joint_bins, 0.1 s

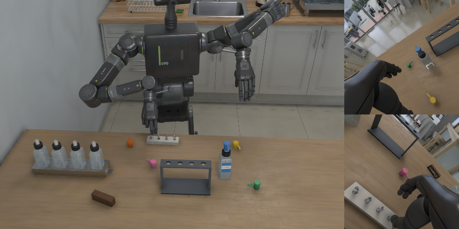R joints 51 39 -72 137 25 -103 82, 348 -114 964, 0 -1 -100, 100 -5 0, 45, tips 15 17 124, 24 77 125, 7 77 126, -10 41 66, -21 39 59. L joints -15 124 28 125 91 -55 58, 407 277 1186, 0 0 -100, -100 0 0, 96, tips 15 12 123, 21 -106 124, 4 -106 125, -13 -107 122, -28 -104 102. Torso joints 372. Base. Camera 1732 -91 2014, -82 4 -57, 6 100 -2

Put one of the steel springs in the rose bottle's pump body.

125 127 124 127 122 131 128 118 128 128 128 128 128 128 128 128 128 128 128 128 128 128 128 128 128 128 128 128 128 128 255 128 128 128 128 128 128 128 128 128 128 128 128 128 128 128 128 128 128 128
